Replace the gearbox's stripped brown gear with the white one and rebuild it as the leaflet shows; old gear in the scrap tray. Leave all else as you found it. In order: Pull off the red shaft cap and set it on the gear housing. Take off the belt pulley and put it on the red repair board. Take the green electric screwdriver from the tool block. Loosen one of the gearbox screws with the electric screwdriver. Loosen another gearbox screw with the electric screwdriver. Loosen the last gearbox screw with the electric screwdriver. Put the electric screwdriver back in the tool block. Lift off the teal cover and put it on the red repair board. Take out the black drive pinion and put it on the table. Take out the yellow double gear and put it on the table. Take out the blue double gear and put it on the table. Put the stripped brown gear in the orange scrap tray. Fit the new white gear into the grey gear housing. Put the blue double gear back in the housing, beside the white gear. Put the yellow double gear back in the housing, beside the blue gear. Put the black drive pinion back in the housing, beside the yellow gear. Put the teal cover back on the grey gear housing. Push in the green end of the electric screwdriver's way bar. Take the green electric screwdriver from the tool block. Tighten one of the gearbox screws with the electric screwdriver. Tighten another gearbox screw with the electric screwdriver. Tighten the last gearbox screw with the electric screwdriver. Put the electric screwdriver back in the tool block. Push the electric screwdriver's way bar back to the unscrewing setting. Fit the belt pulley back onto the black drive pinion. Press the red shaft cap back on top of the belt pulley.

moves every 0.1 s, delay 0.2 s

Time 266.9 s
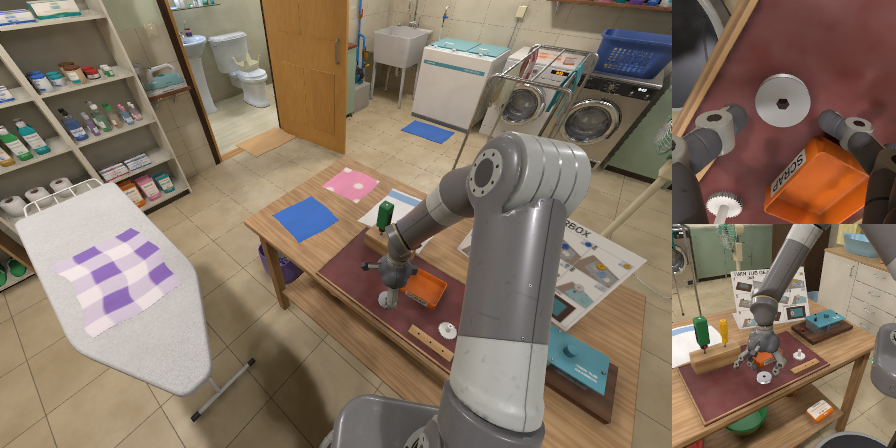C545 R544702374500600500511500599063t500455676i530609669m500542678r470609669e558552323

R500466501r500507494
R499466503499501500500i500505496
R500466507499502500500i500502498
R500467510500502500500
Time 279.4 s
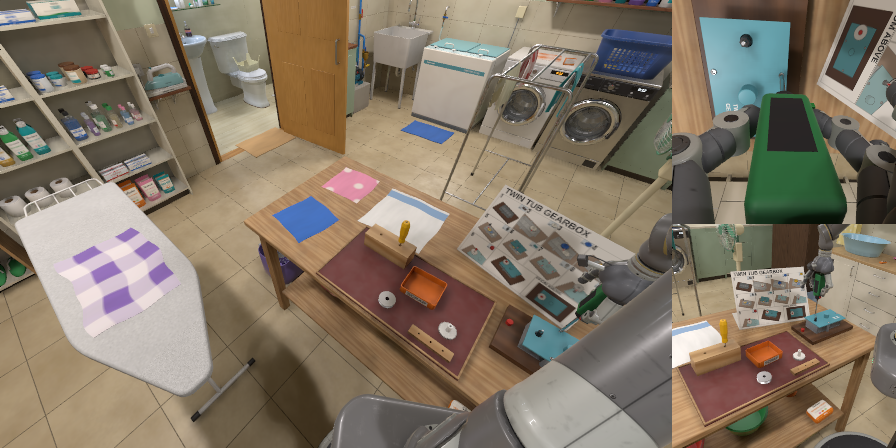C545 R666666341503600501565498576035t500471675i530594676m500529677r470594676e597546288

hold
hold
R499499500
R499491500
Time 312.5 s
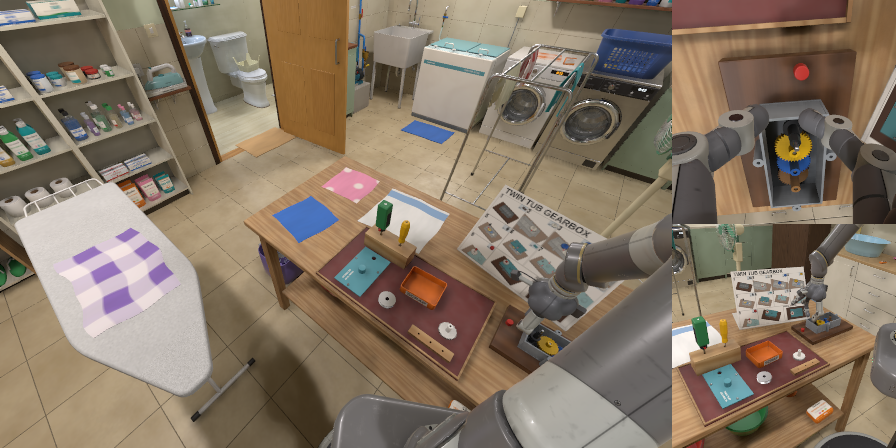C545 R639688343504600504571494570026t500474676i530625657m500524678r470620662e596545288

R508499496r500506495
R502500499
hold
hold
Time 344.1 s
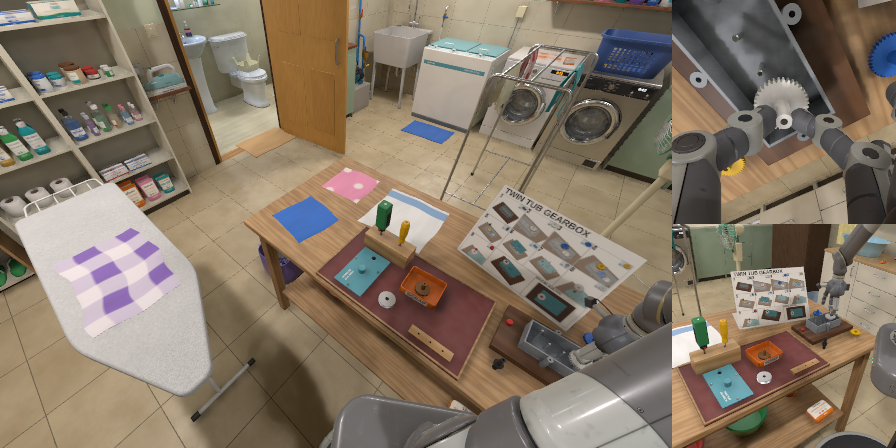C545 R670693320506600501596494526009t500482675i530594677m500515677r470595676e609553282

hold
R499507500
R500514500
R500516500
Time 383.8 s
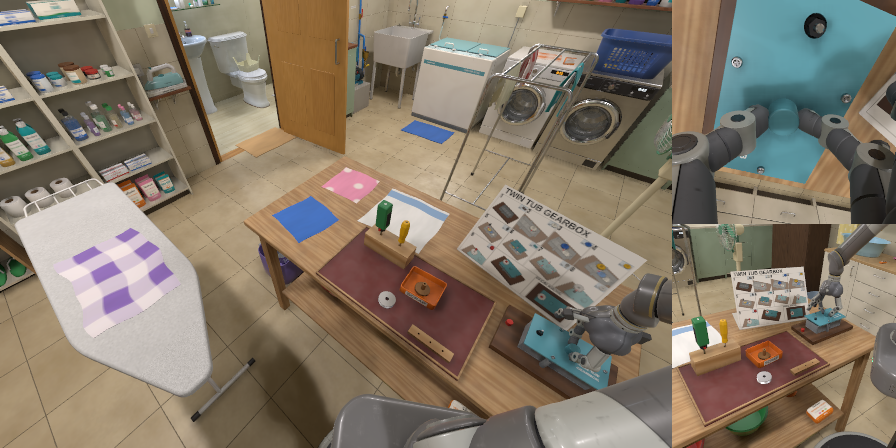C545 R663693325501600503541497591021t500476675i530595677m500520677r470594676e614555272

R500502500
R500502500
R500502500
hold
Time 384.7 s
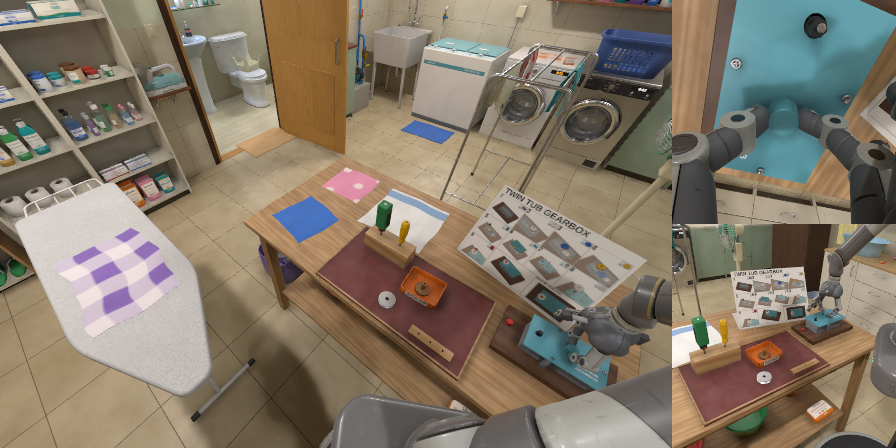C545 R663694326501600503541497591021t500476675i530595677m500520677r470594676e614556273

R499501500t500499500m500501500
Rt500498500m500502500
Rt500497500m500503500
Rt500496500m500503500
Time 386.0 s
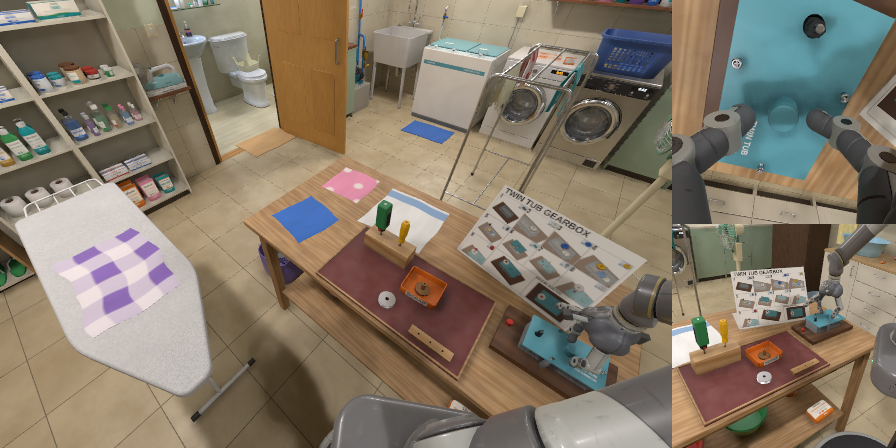C545 R663692326501600503541497591045t500462676i530620661m500530678r470622659e613554272

R487470512t500488500i500501499m500515500r500501499
R478476521
R468484529
R463490534e486492514
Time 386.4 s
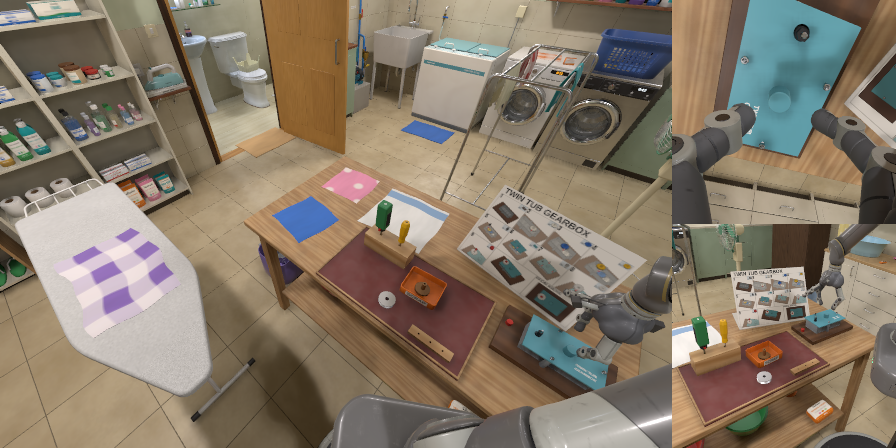C545 R660679328501600503541497591055t500460676i530624657m500538678r470624657e606547271

R462492536e488495515
R461492536500501501500e487495516
R461492536e487496517
R461492536500501500500e488497517
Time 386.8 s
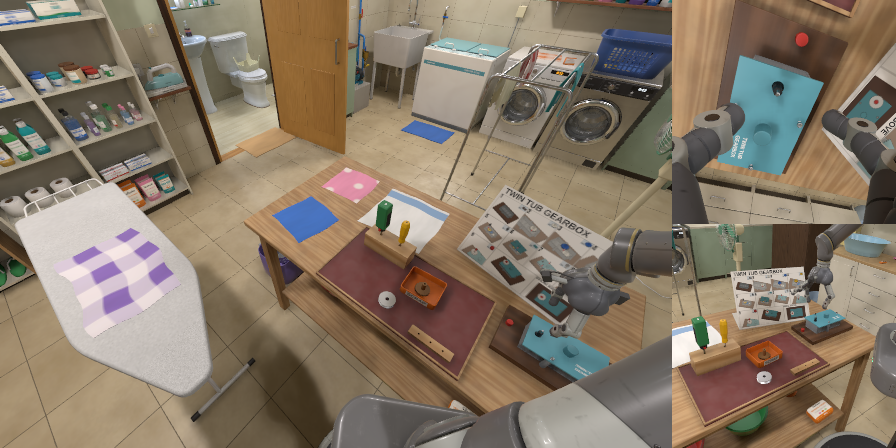C545 R645673342501600503541497591069t500453676i530625657m500545678r470625657e599543277

R462492536
R462492536
R462492535499500501500
R462492535499501501500
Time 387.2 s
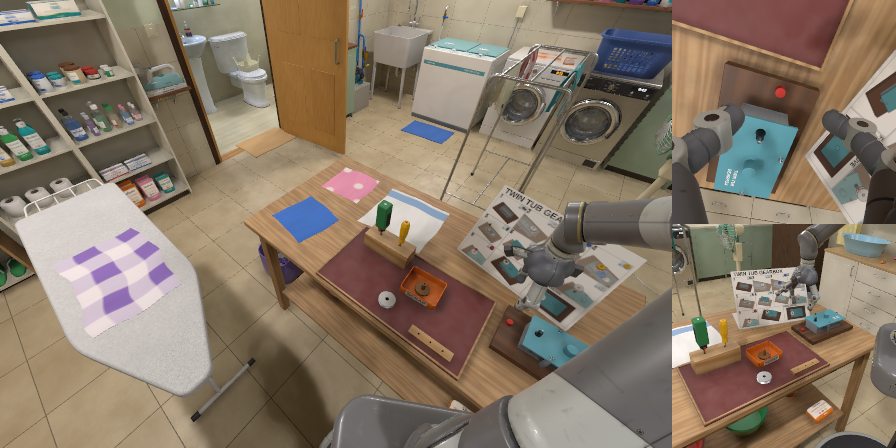C545 R628670358501600502543497590069t500452676i530625657m500545678r470625657e593542284

R461493536
R461492536
R461492535
R462492535500501500500e492506520
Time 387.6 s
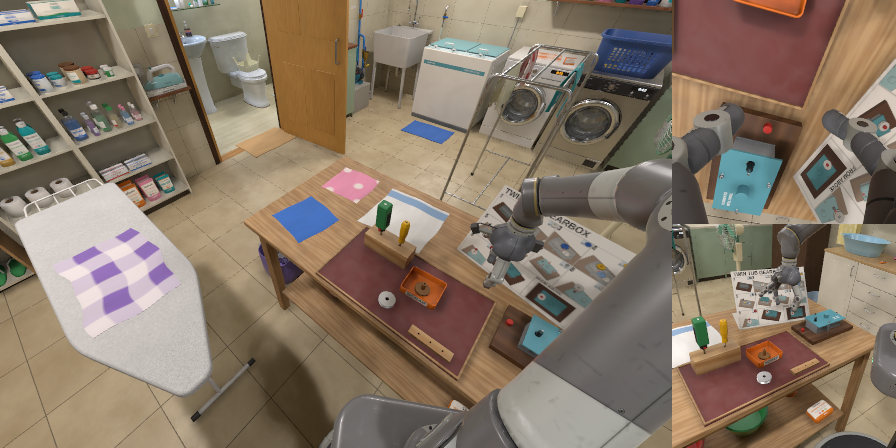C545 R611666373500600501544499590069t500452676i530625657m500545678r470625657e588542293

R462492536
R462492536
R461493536
R461492536500501500500
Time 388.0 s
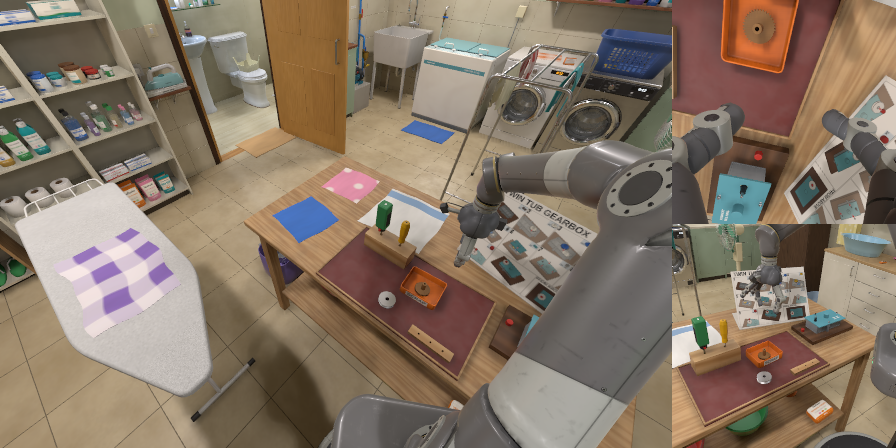C545 R593663389500600501545499589069t500452676i530625657m500545678r470625657e583545303

R462492535
R462492536
R461493536
R461493535501501501500e486518526
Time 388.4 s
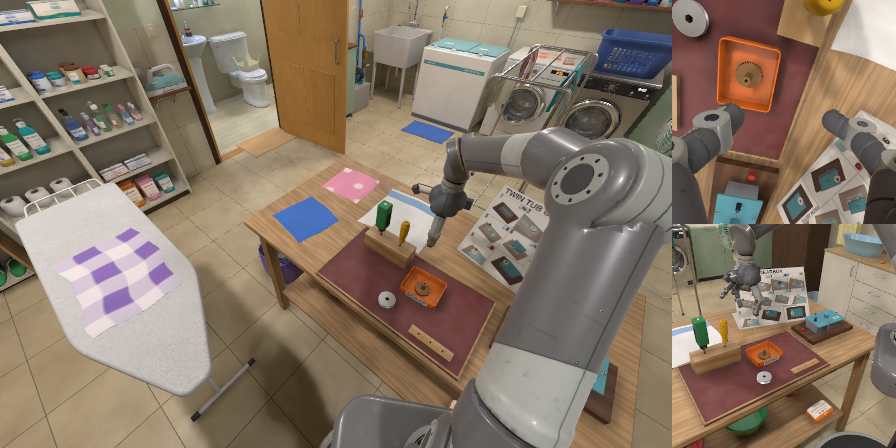C545 R576659404500600500546500589069t500452676i530625657m500545678r470625657e577550314

R462492535e484520526
R464492534e481521526
R465493532500500500500
R471494527
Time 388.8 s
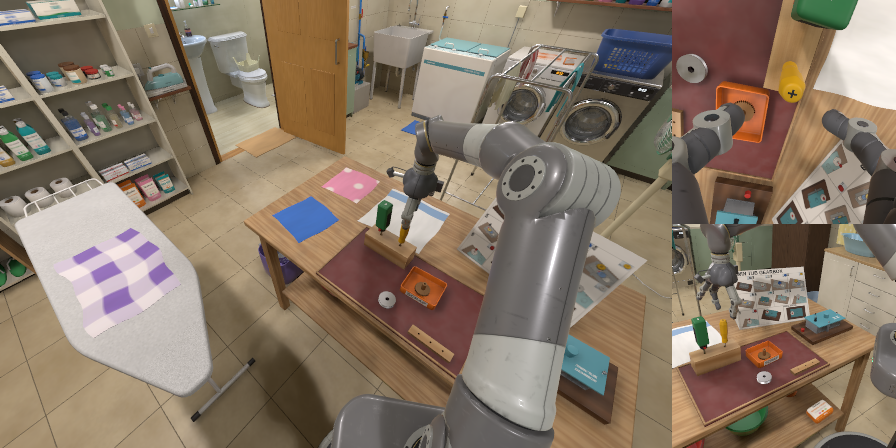C545 R559656420500600500547500588069t500452676i530625657m500545678r470625657e570558326

R479496520
R488498511
hold
hold
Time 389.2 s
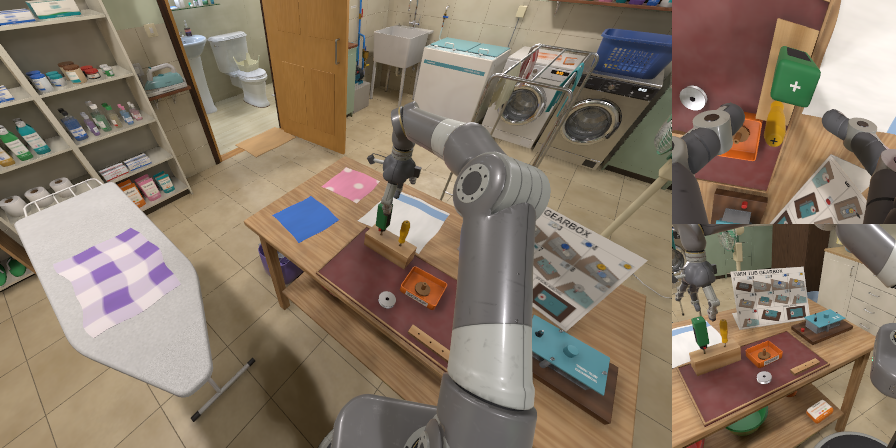C545 R546653432500600499547501588069t500452676i530625657m500545678r470625657e561567336

R500499500
hold
R500500500
R501501501500501500500
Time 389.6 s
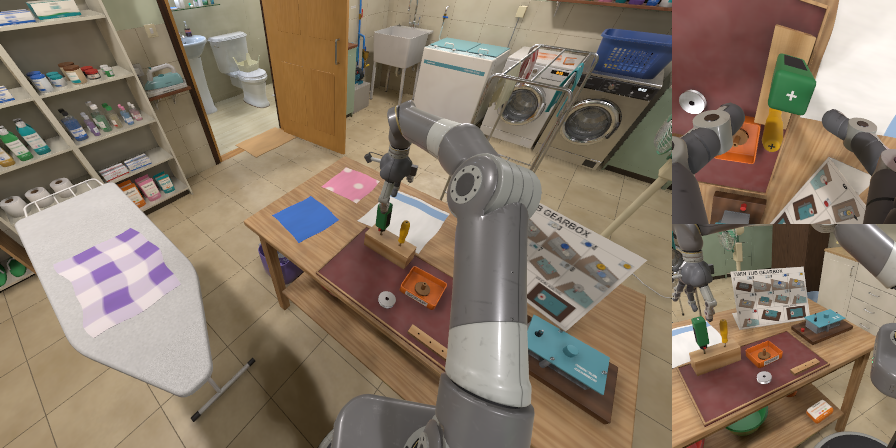C545 R545653433500600500547500588069t500452676i530625657m500545678r470625657e560568336

R501502503
R500507503500501500500
R500513502
R500521500
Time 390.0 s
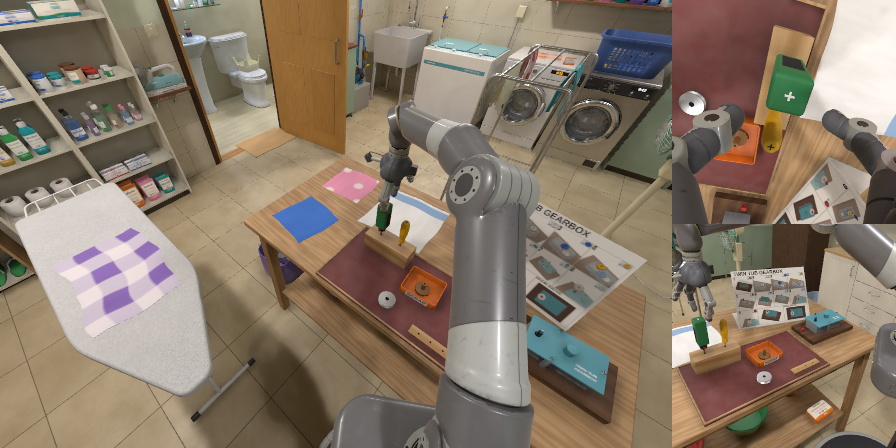C545 R545653433500600500548500588069t500452676i530625657m500545678r470625657e560568337

R500531500
R500539500
R500543500
R500541500e506516507
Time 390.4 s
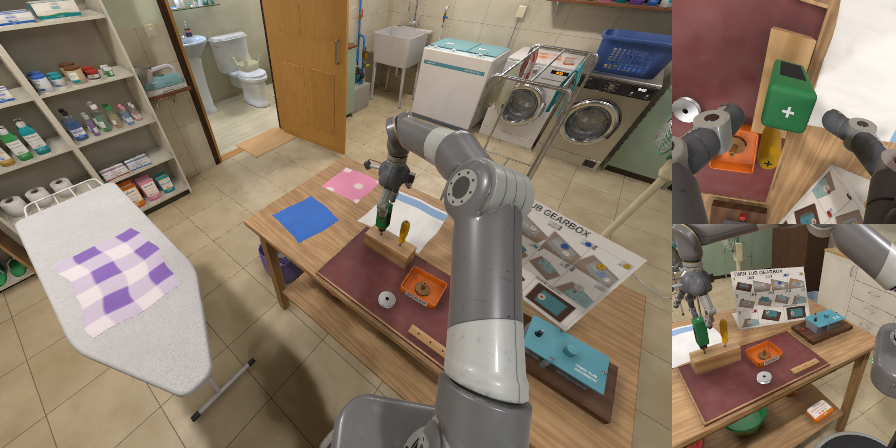C545 R545663434500600500548500588069t500452676i530625657m500545678r470625657e560572339

R500535500e506515506
R501526500
R500518500
R500510500
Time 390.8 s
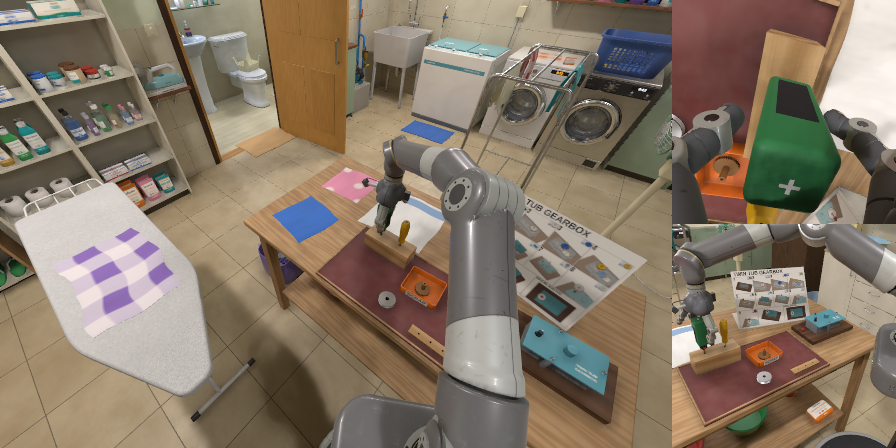C545 R545680434500600500548501588069t500452676i530625657m500545678r470625657e562579342

hold
hold
hold
Rt500509500m500492500
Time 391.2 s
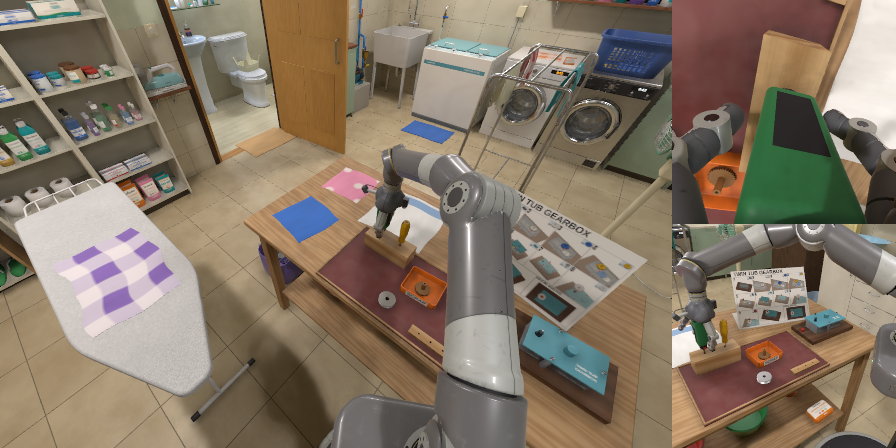C545 R545686434500600500548500588069t500452676i530625657m500545678r470625657e562581343

R500500500t500502500m500498500
Rt500506499i500497503m500492499r500497503
Rt500506500i500500499m500495500r500501500
Rt500505500
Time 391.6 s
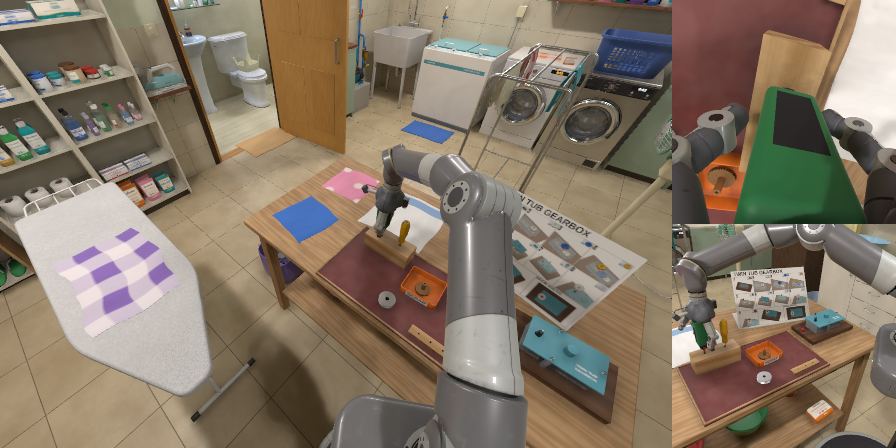C545 R545686434500600500548500588062t500456676i530625657m500541678r470625657e562581343

Rt500501500i500501499m500500501r500501499
Rt500503499i500502498m500494499r500499501
Rt500507498i500499501m500487497r500496504
Rt500511497i500494505m500481495r500492506
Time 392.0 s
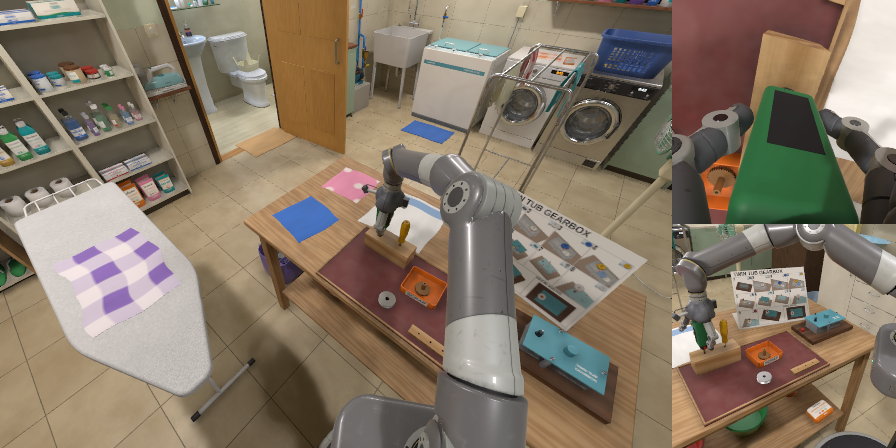C545 R545685434500600500548500588055t500460676i530621660m500539678r470624658e562581343

Rt500508498i500492506m500484496r500491508
Rt500509499i500492506m500487498r500492506
Ri500493505r500492505
Rt500505500i500492505m500495500r500492505
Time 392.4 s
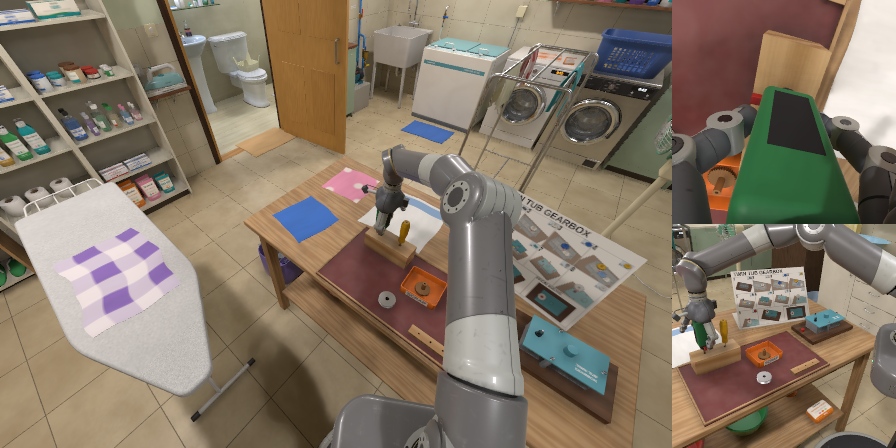C545 R545686434500600500548500588039t500466674i530615665m500528676r470615665e562581343

Rt500503500m500497500r500492505
Rt500502500i500496502m500498500r500492505
Rt500501500i500501500m500499500r500498501
R500500500t500501500i500504498m500499500r500504497
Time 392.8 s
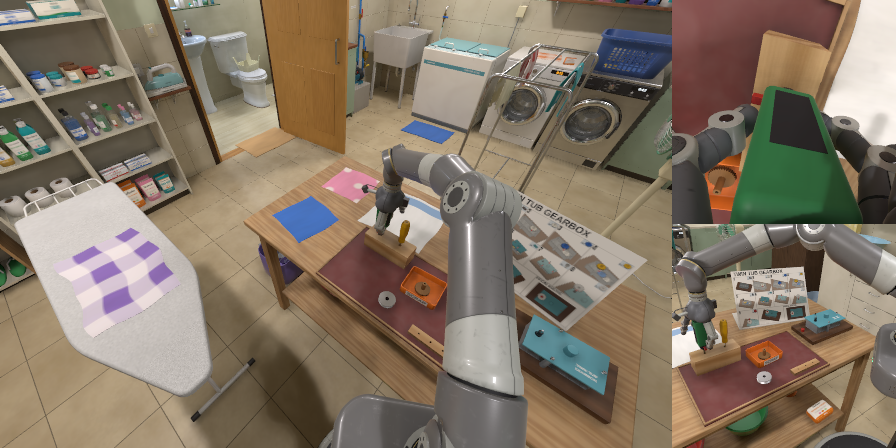C545 R545685434500600500548500588039t500466675i530606671m500529677r470606671e562581343

R500499500t500499500m500501500
Rt500497500m500502500
R499498501500503500500t500496500i500502498m500504500r500502499
R497495502500509500500t500493500i500505496m500508500r500505497
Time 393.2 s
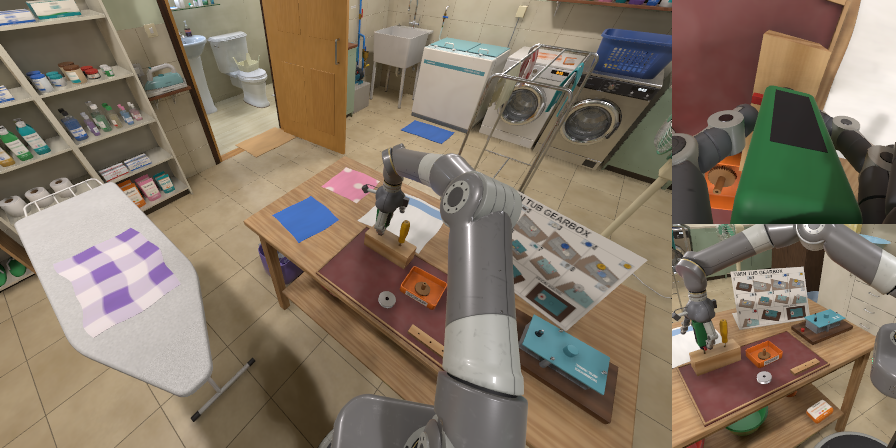C545 R545685434500600500548500588041t500465675i530609670m500530677r470608669e562581343

R496494503500512500500t500495500i500506496r500510493
R496494503500513499500i500515489r500512492
R497495503500510500500t500509500i500516487m500490500r500512491
R498496501t500511500i500513489
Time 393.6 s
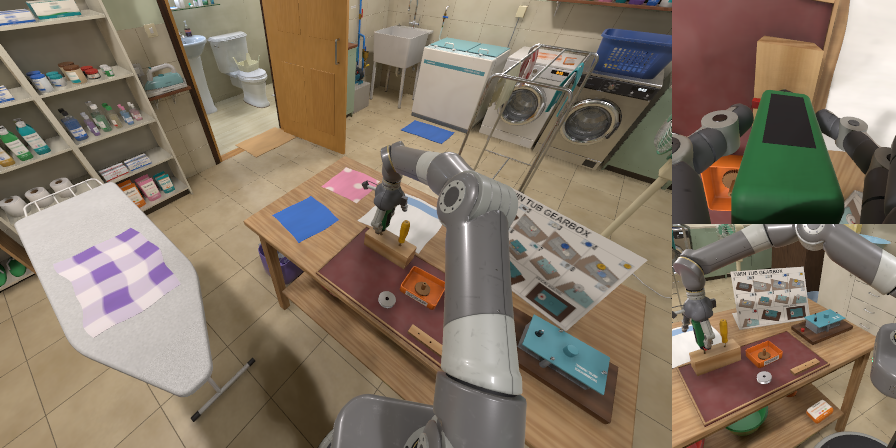C545 R544683435500600500560500580054t500460675i530610669m500537678r470615665e561580343

R500499500500501500500t500511500m500489500
Rt500504499i500505496m500495499
R500500500t500513496i500501499m500479493r500497503
Rt500523491i500497503m500463483r500493506
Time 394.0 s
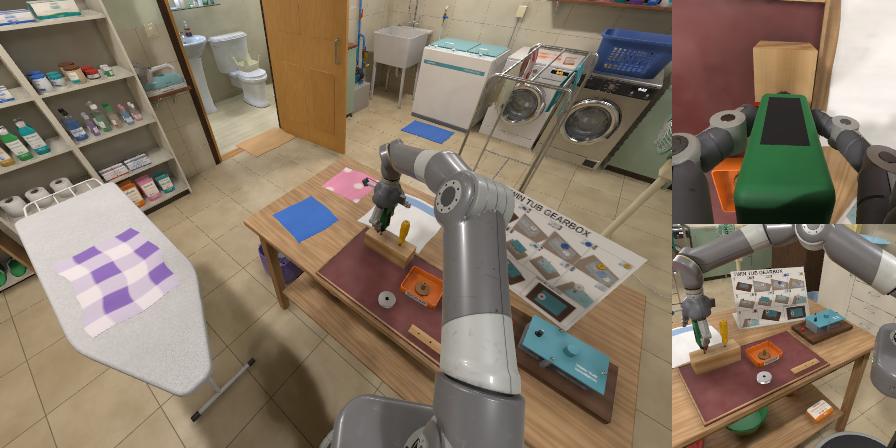C545 R543682436500600500565500576039t500468676i530621661m500530678r470625657e559580344

Rt500527489i500492507m500458480r500491508
R500494500t500529489m500458480r500492506
R500484500i500491507r500492506
R500474500t500528490i500493505r500493505
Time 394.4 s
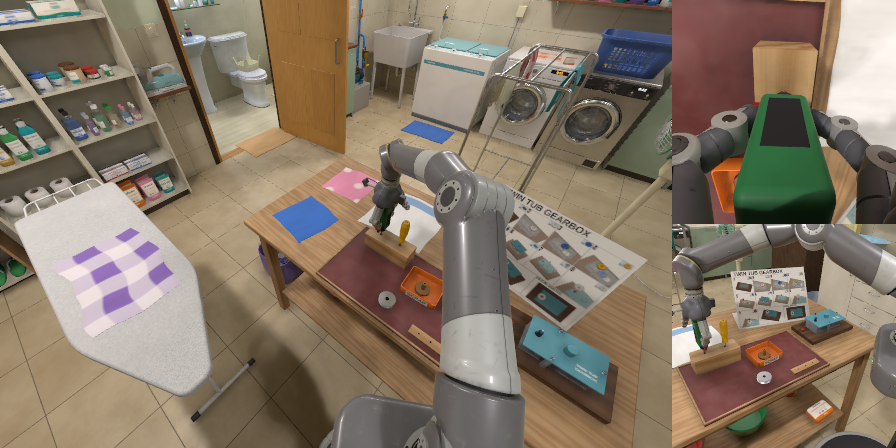C545 R543682435500600500565500576035t500469675i530619662m500528677r470619662e559580343

R500466499t500527490r500497502
R500464499
R500463500i500497502m500459481
R502465496
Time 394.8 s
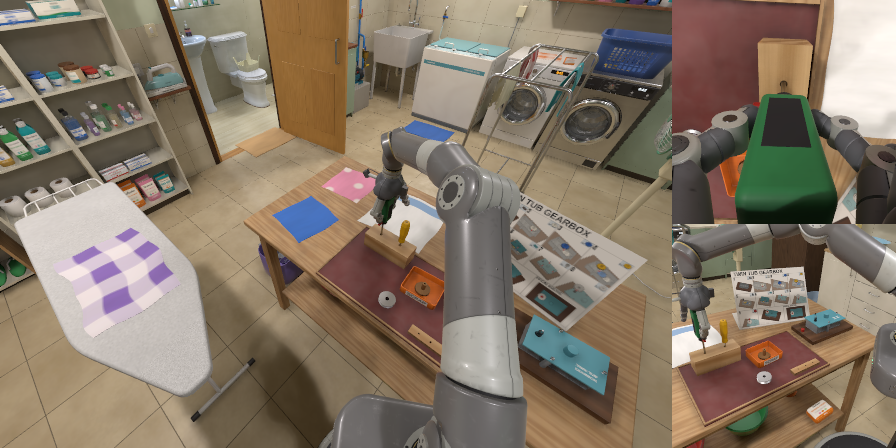C545 R543671435500600500565500576035t500470675i530609669m500528677r470606671e559576341

R505468488e506480487
R510473476
R516479463
R521484456
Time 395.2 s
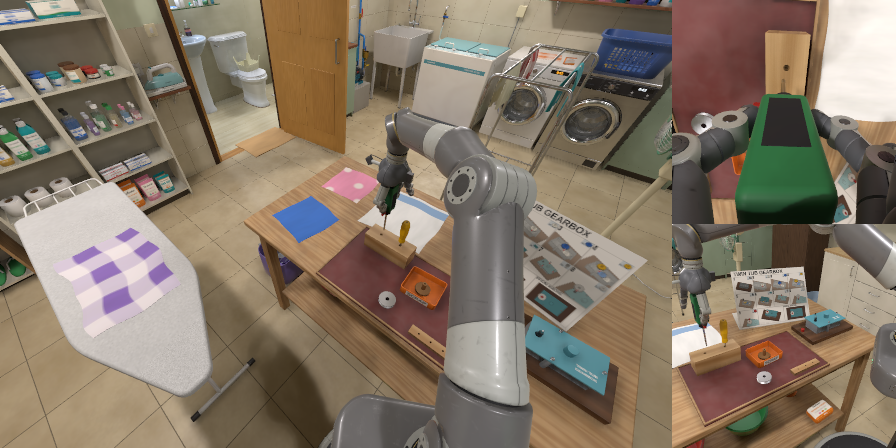C545 R545657432500600500565500576035t500470675i530607671m500528677r470605672e559568337

R526488455
R531492458
R536496462
R541500466499500501500e518485473
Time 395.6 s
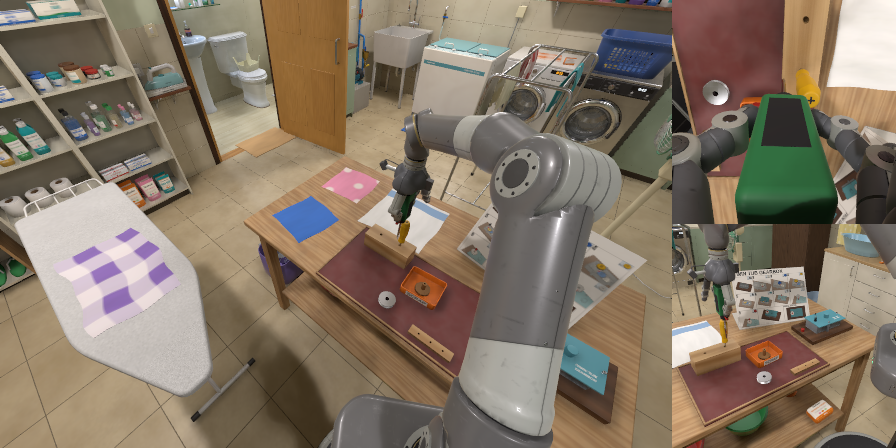C545 R555651413500600501565499576035t500470675i530607671m500528677r470605672e566552322

R544502469
R545503471
R544503472
R543503471
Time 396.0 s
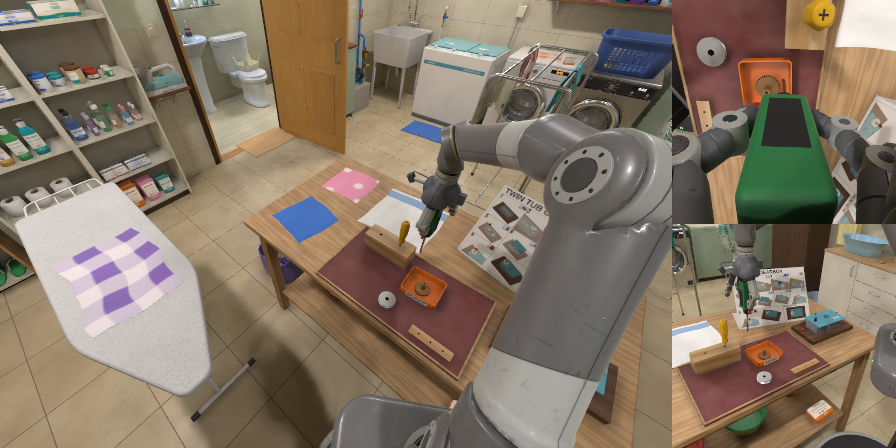C545 R573651399499600501565500576035t500470675i530607671m500528677r470605672e572544308

R544503471
R544504471
R545503471e514497482
R544503471
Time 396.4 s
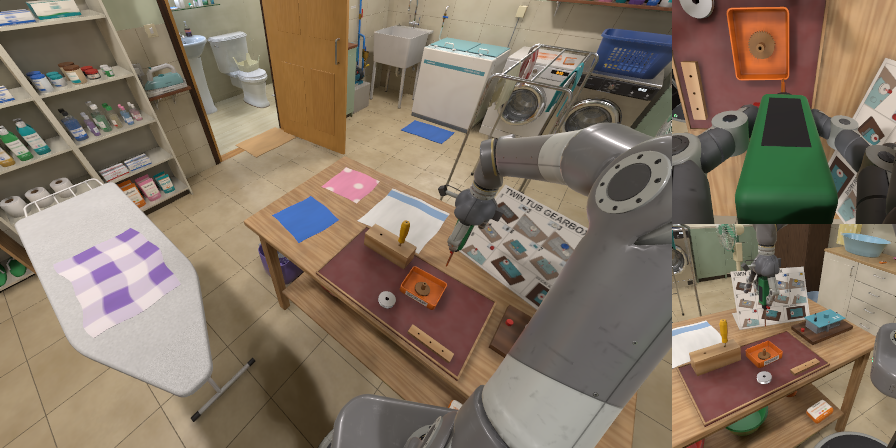C545 R593653386499600501565500576035t500470675i530607671m500528677r470605672e577540300

R544503471
R543503471
R544503471500500500500
R544503471
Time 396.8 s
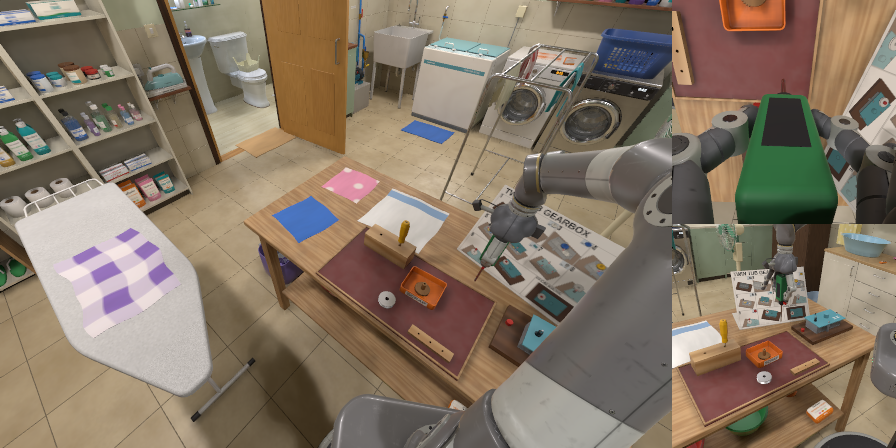C545 R612655374499600501565500576035t500470675i530607671m500528677r470605672e583539292

R545504471
R544504471
R544503471e518506487
R544503471
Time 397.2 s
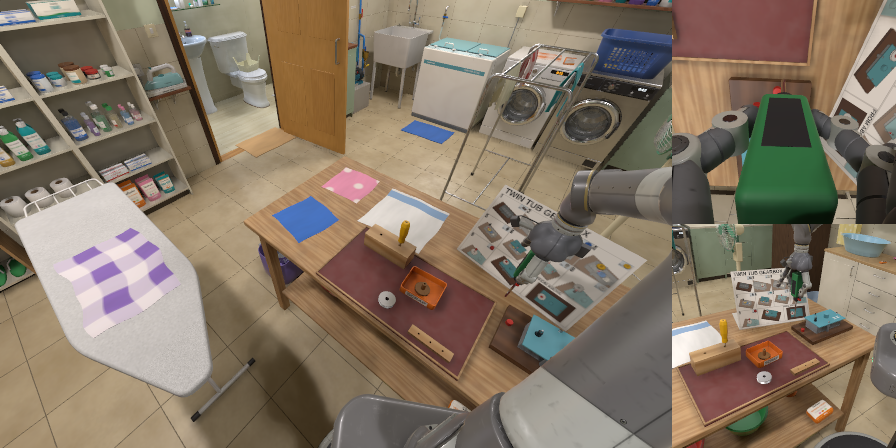C545 R629657363499600501565500576035t500470675i530607671m500528677r470605672e588540287

R544503471
R542503472500500500500
R539503474
R532502478
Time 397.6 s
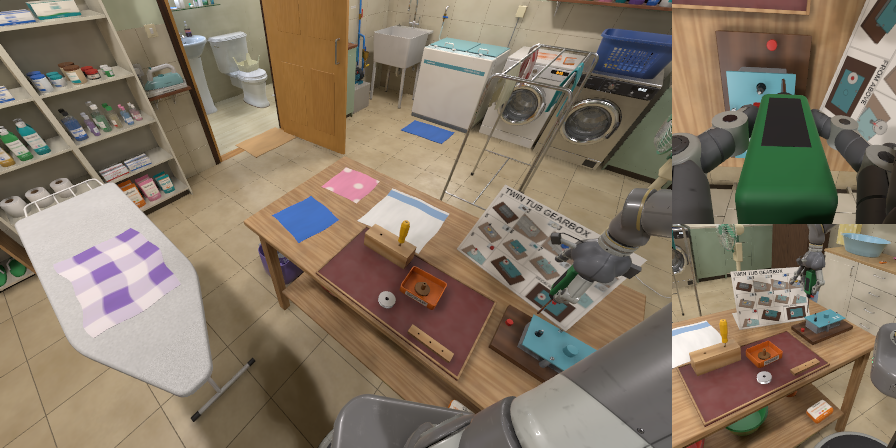C545 R651659349498600501565500576035t500470675i530607671m500528677r470605672e596543281

R524501484
R514500491
hold
R500499500500500500500
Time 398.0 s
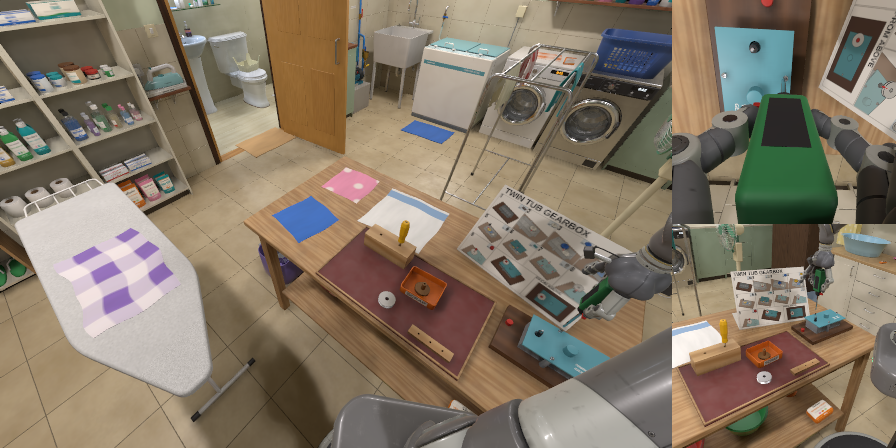C545 R664660341498600501565501576035t500470675i530607671m500528677r470605672e602546279

hold
hold
R500504501
R500510501501500499500
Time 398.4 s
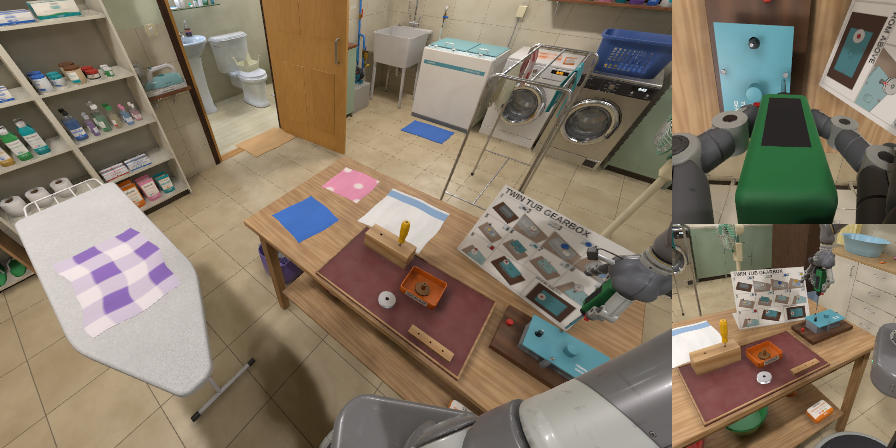C545 R665660340498600501565501576035t500470675i530607671m500528677r470605672e603547278

R500511501
R500509500
R499507500
R499506500
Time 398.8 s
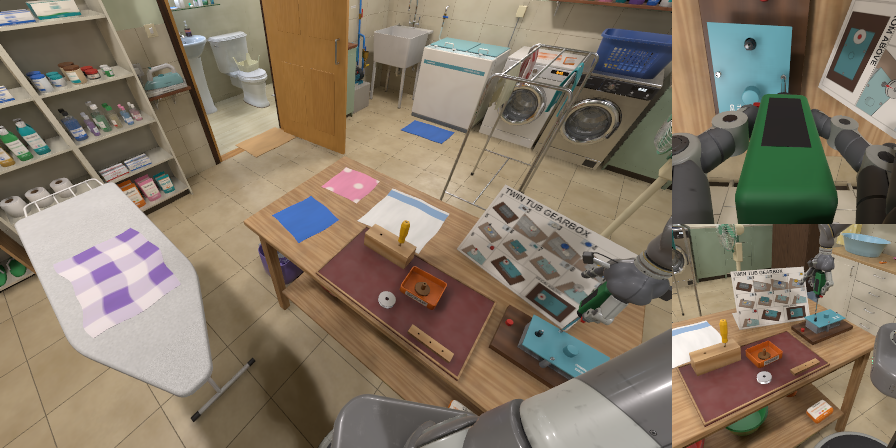C545 R665665340499600502565500576035t500470675i530607671m500528677r470605672e604547279

R499505500
R500507500
R500508500
hold
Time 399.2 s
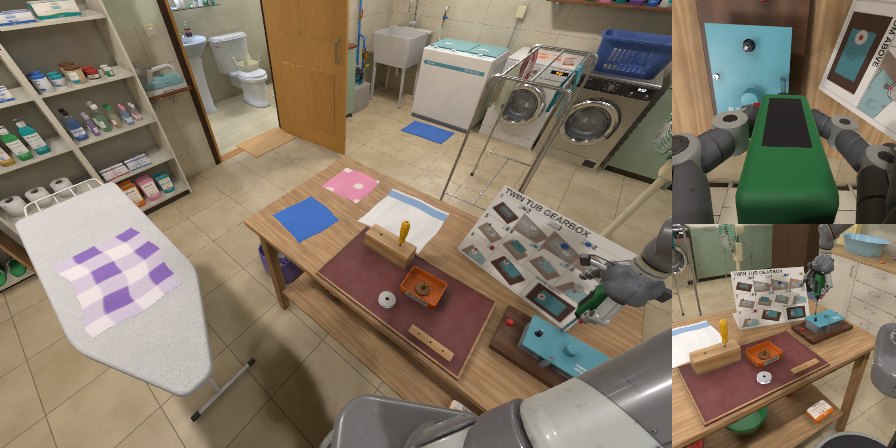C545 R665666341499600502565499576035t500470675i530607671m500528677r470605672e605548280

hold
hold
hold
R500507499
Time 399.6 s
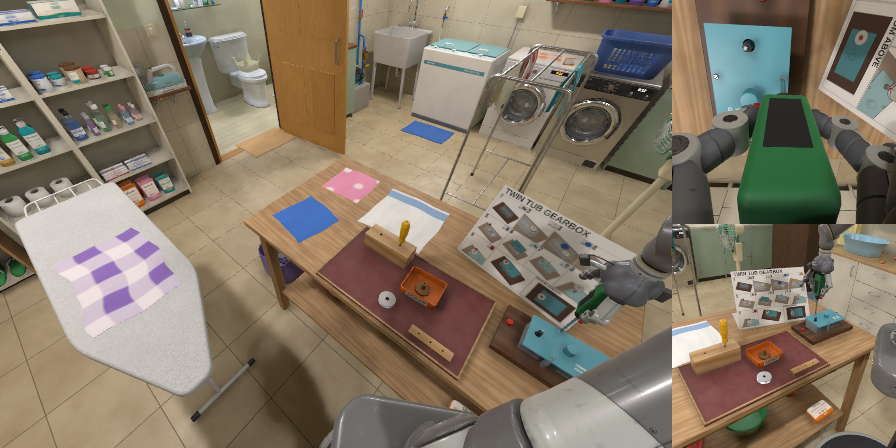C545 R665666341499600502565499576035t500470675i530607671m500528677r470605672e605548280

hold
hold
hold
hold
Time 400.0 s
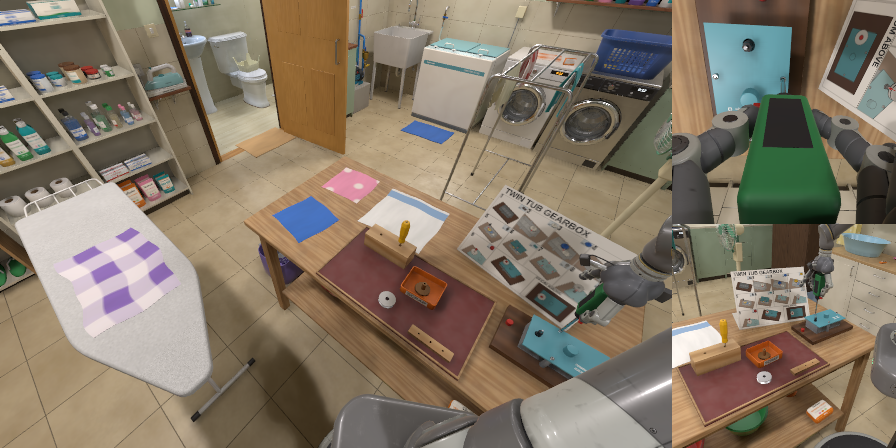C545 R665666341499600502565499576035t500470675i530607671m500528677r470605672e605548280

R500507500
hold
R499507499
R499507499
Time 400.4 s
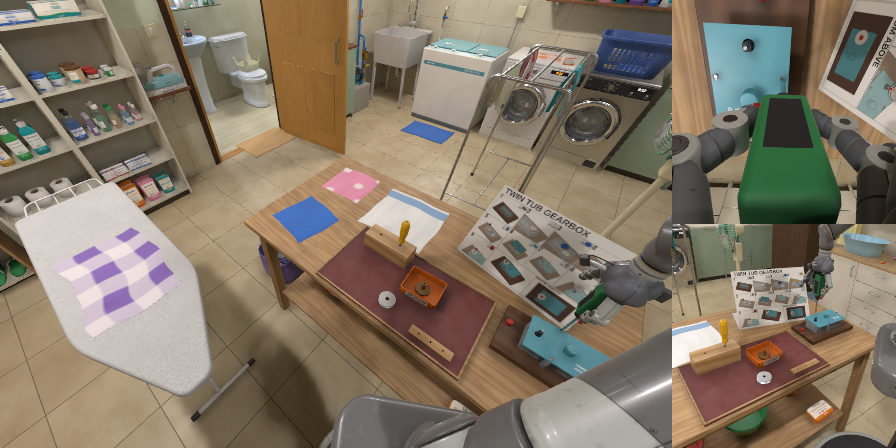C545 R666667341499600502565499576035t500470675i530607671m500528677r470605672e605548280

hold
R500507500
hold
R500507499
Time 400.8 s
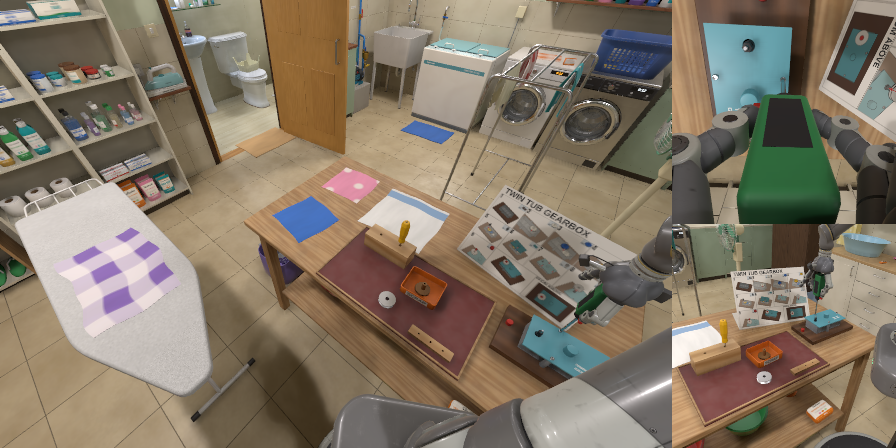C545 R665667341499600502565499576035t500470675i530607671m500528677r470605672e605548280

hold
R500507499
hold
hold
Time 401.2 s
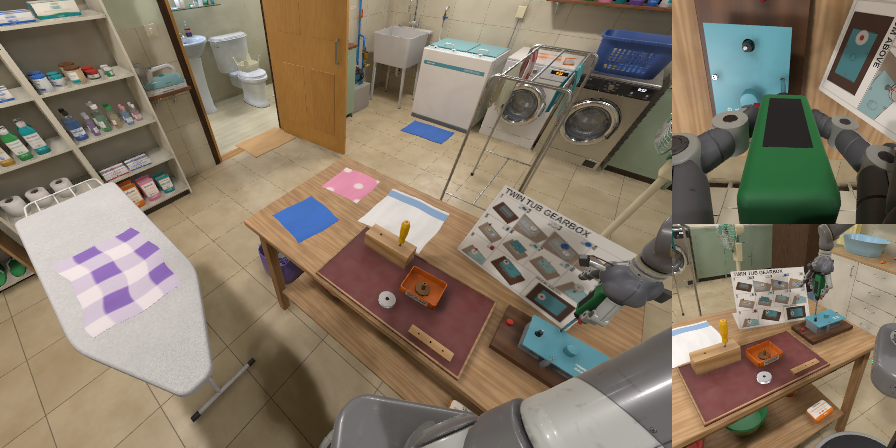C545 R665667341499600502565499576035t500470675i530607671m500528677r470605672e605549280

hold
R500507499
hold
hold
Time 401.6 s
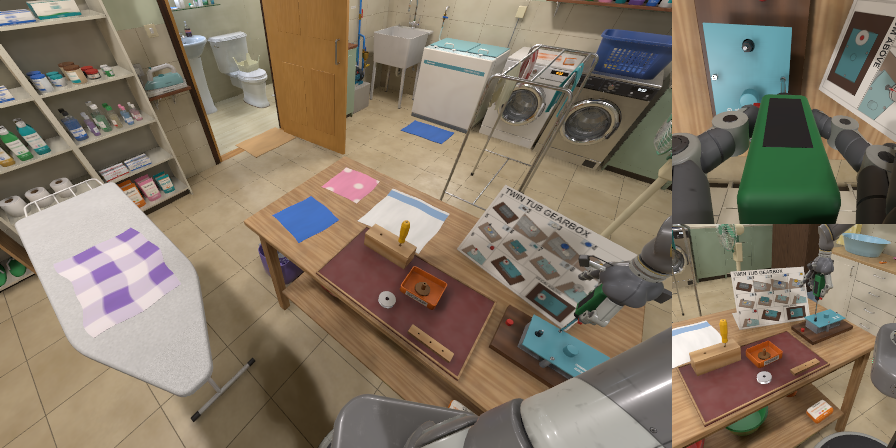C545 R665667341499600502565499576035t500470675i530607671m500528677r470605672e605549280

R499507500
hold
hold
hold
